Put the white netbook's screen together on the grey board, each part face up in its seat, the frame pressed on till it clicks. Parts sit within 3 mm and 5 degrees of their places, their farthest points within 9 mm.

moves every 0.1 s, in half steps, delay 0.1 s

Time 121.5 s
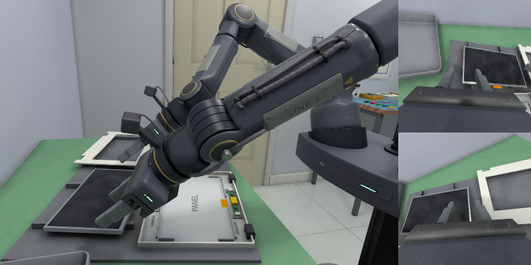C518 R454569405423563489500517599050e528484467 L458569349427567513503484599050e568490344

L483500507
L501496497
hold
hold
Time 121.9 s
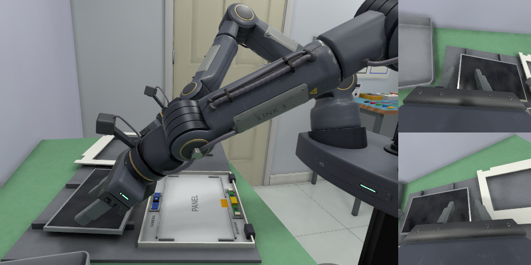C518 R455569405423563490500517599050e528484467 L454569351427567512501483598050e566492346

hold
hold
R501498497
R503500497
hold
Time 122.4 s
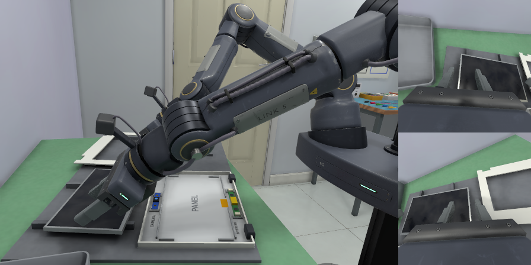C518 R454569405423563490500517599050e528485467 L454569351427567512501483598050e566492346

hold
L503498501
hold
R495506497 L497508503
R483524493 L486526509
R479534488 L481536514
